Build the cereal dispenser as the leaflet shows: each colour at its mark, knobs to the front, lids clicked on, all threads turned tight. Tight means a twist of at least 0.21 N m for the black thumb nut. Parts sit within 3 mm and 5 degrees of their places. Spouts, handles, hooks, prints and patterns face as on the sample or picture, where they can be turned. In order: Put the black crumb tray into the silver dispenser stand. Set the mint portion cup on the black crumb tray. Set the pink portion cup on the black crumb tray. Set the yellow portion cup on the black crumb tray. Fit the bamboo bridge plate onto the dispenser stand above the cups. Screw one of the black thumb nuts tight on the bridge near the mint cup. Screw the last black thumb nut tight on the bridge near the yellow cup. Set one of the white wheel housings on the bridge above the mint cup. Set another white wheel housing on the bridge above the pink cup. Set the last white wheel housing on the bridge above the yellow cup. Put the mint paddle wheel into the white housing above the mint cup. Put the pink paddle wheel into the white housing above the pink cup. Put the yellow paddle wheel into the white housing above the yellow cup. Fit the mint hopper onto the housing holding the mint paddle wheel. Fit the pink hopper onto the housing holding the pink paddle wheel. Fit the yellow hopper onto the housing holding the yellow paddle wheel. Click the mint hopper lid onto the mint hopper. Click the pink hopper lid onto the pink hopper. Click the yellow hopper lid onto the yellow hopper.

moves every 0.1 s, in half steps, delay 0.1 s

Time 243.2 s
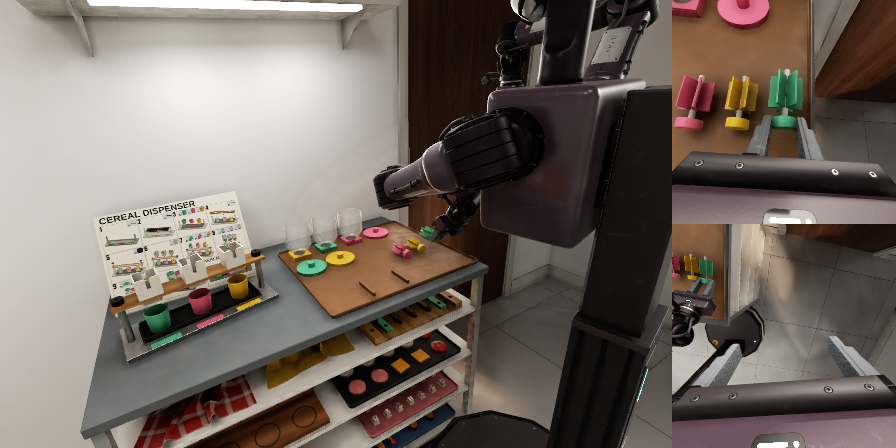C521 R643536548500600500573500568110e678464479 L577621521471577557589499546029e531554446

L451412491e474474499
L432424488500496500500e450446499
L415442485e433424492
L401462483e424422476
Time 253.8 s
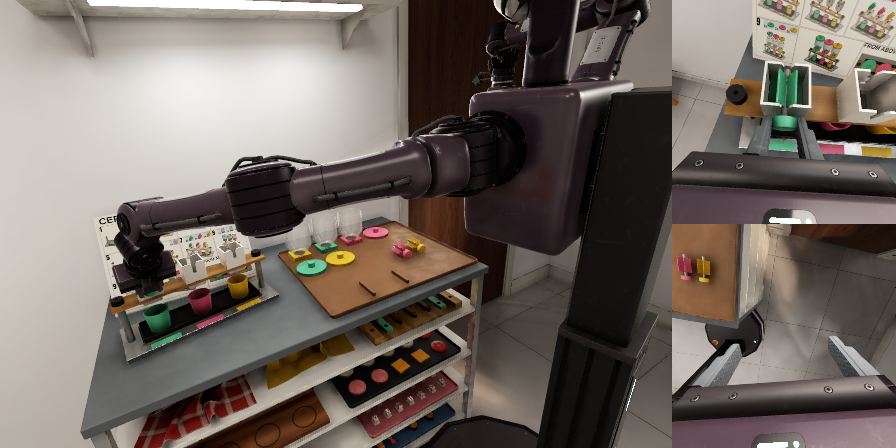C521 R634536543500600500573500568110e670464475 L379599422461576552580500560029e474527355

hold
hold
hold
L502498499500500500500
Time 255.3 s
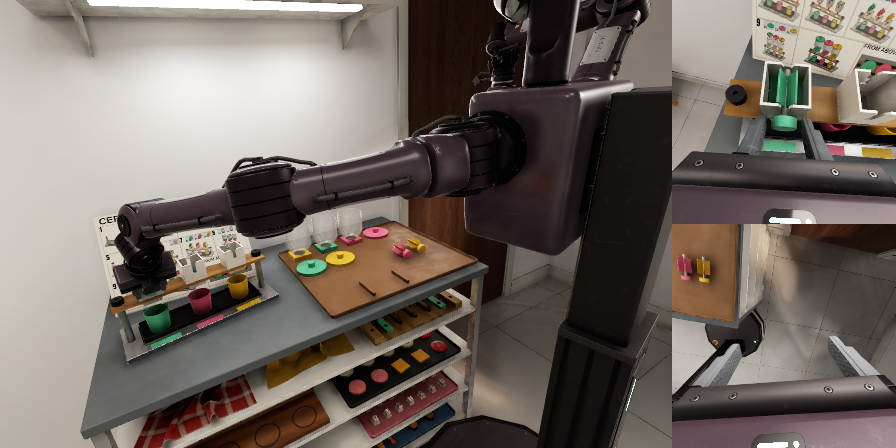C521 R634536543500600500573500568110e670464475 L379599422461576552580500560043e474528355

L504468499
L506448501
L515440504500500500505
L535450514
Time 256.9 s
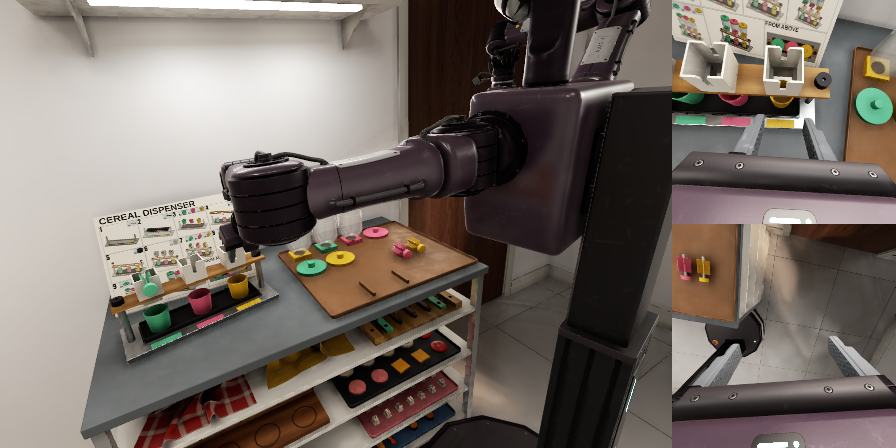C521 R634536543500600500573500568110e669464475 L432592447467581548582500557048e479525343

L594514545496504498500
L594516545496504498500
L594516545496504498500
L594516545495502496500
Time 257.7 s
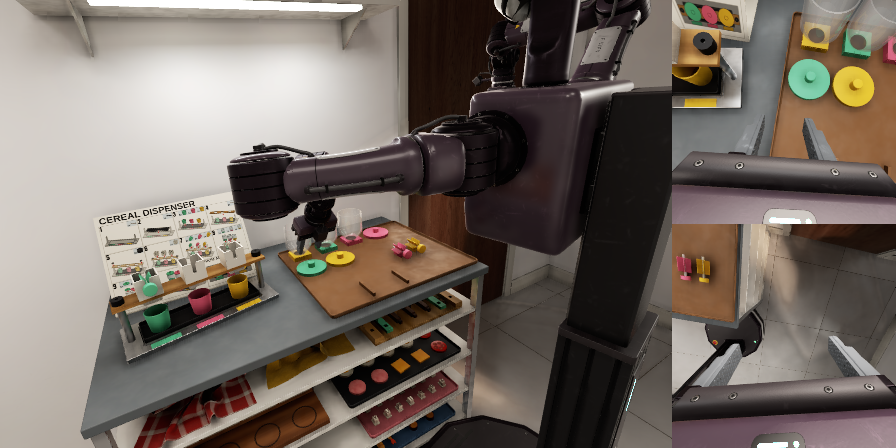C521 R634536543500600500573500568110e670464475 L474599468472585544585500553048e471525367

L596514544498502497500
L594514545496504498500
L593516544496504498500
L593516544496502498500e526504607
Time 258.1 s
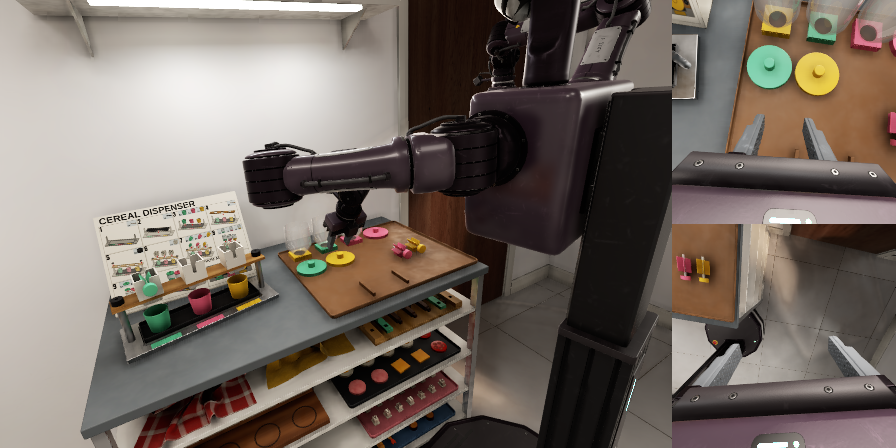C521 R634536543500600500573500568110e670464475 L495603478475587542586500551048e472528388

L593514544496502498500e535506606
L593514544496504498500e541500601
L593516544498504497500e550490597
L593514544498502497500e559482595
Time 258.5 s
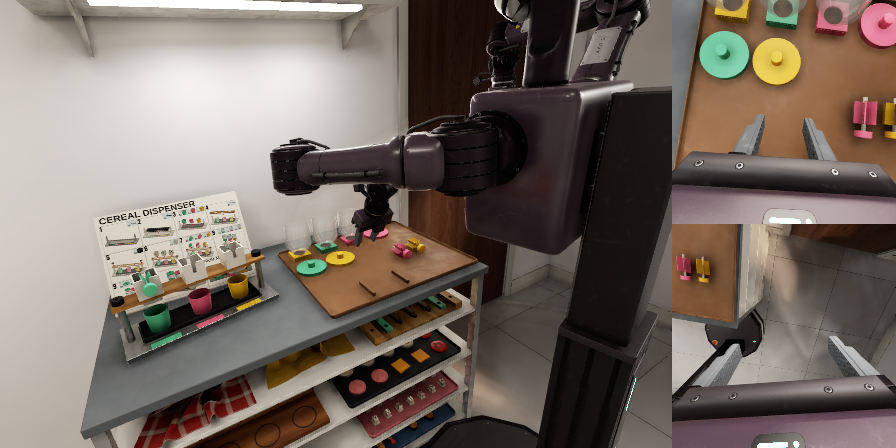C521 R635536543500600500573500568110e670464475 L515607488477589540587500549048e479529411

L592516542496502498500e564484592
L592518542e570498583
L589522541499502498500e570512570
L580528536499502498500
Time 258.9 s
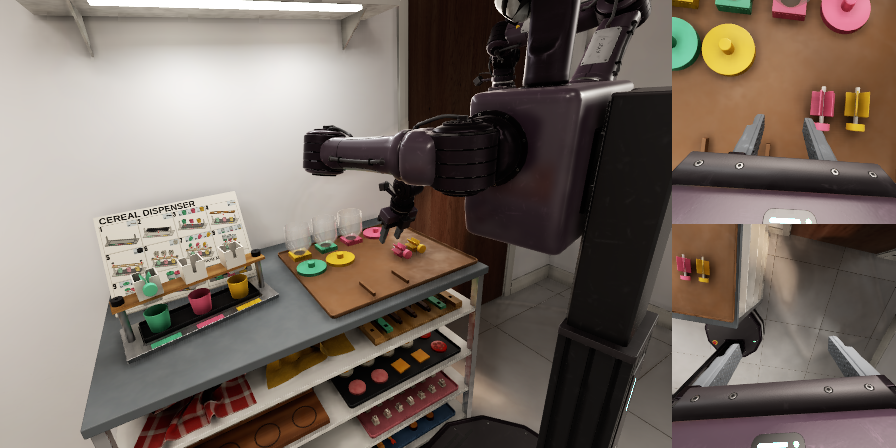C521 R635536543500600500573500568110e670464474 L536611499479590538588500548048e493526431

L562532527499502498500
L536530516
L514522505
L502510499
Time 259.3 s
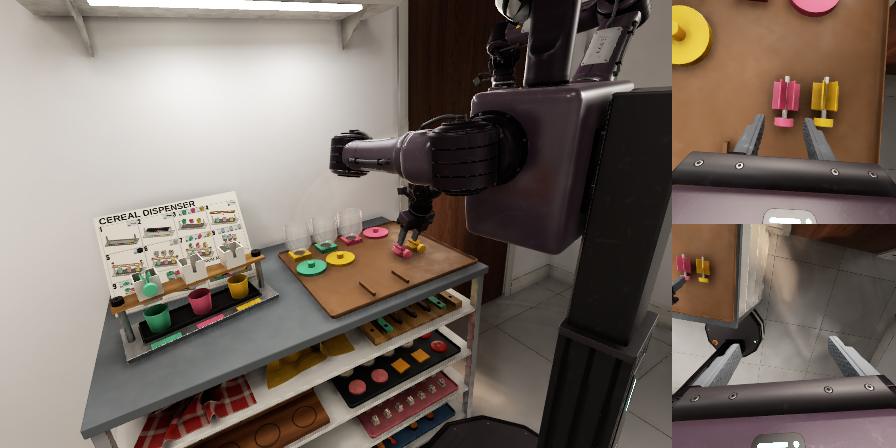C521 R635536543500600500573500568110e670464474 L550618505480591537588500547048e505531440

hold
L500498497
hold
hold
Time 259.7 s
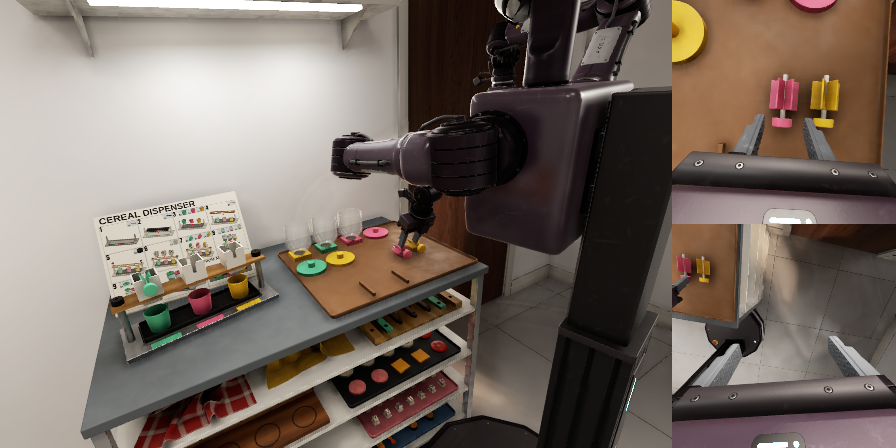C521 R634536543500600500573500568110e670464474 L550619505481591537589500546048e506532440

hold
L498498497
hold
hold
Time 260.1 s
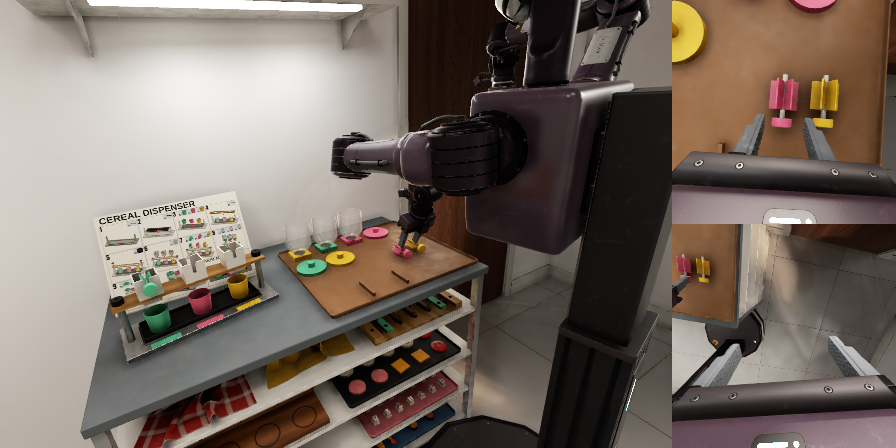C521 R635536543500600500573500568110e670464474 L550619505481591537589500546048e506532440

hold
L499510496
L499524496
L499536496
L499542496
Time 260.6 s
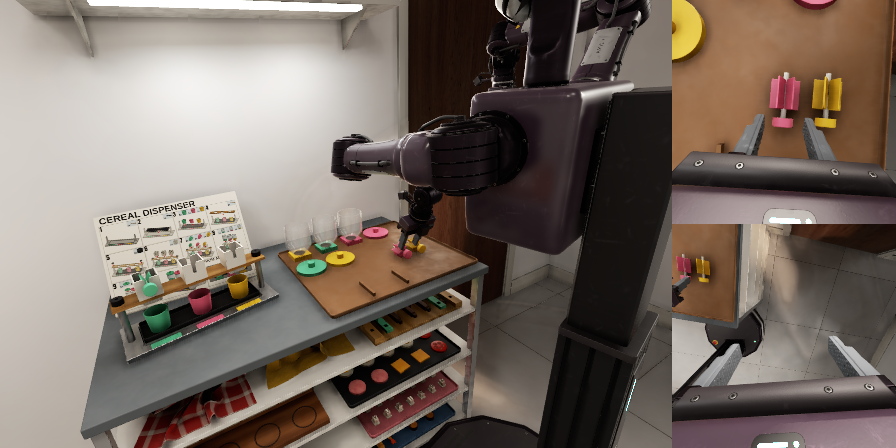C521 R635536543500600500573500568110e670464474 L550622505481591537589500547048e506533440

L500538497500502500500
L500528497
L500514497
hold
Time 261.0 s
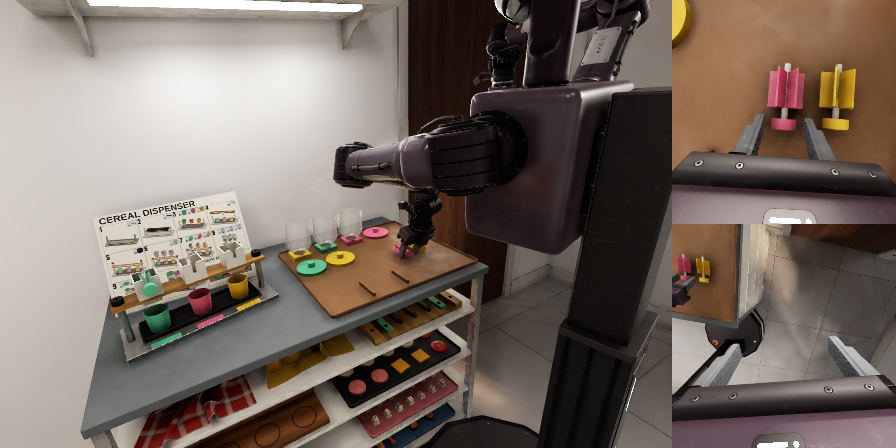C521 R634536543500600500573500568110e670464474 L550630505481591537589500546048e507537440

hold
L498498497500500500472
hold
hold
L500498497
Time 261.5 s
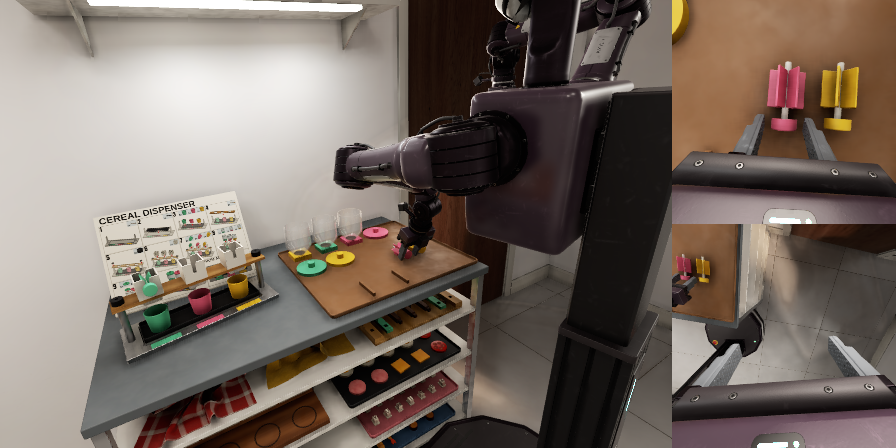C521 R635536543500600500573500568110e670464474 L550631505481591537589500546048e507538440

hold
hold
hold
hold
L500486497
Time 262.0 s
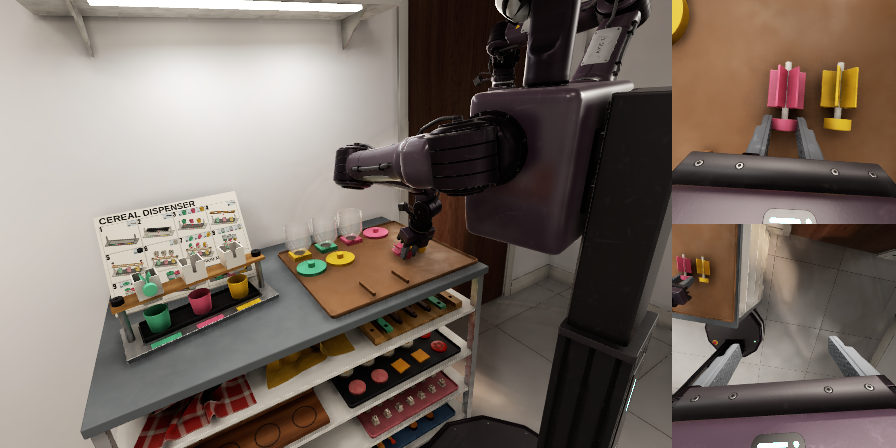C521 R635536543500600500573500568110e670464474 L550631505481591537589500546029e507538440

L498470497
L489448491
L479430481500498500500
L458428466
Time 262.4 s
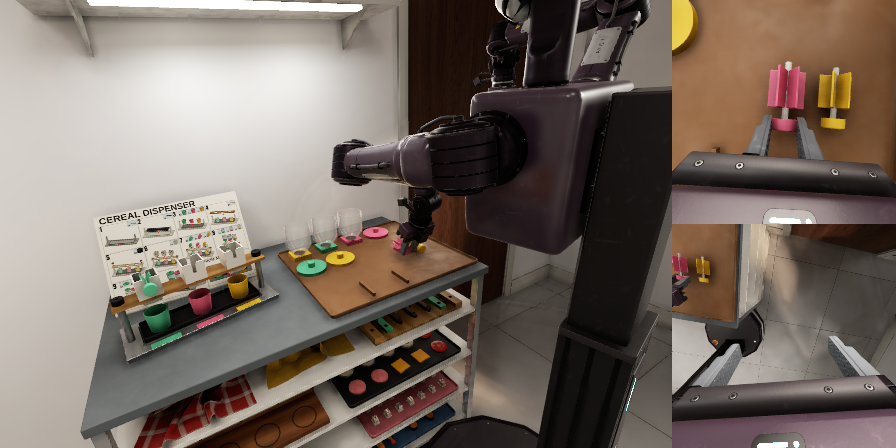C521 R635536543500600500573500568110e670464474 L549625504481591537589500546029e505534439

L442434453500498500500e447442462
L428446446500498500500e442434453
L423456442500496500500
L421464439
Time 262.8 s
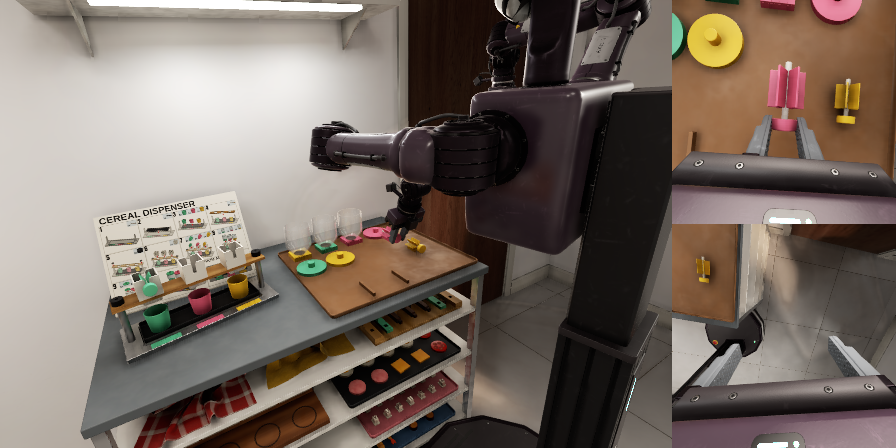C521 R634536543500600500573500568110e670464474 L537610496480591537588500547029e493523431

L421468439498496501500
L421472439
L420474437500498500500
L418476438500496500500
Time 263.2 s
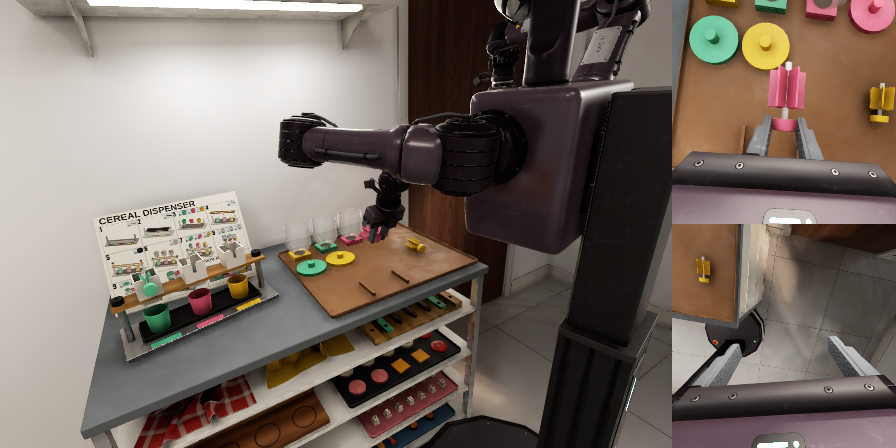C521 R634536543500600500573500568110e670464475 L519603483479591537587500549029e480517413

L417476439500496500500e469486399
L415476443500496500500e477488396
L414476446e485496397
L412476447500496500500e492502397
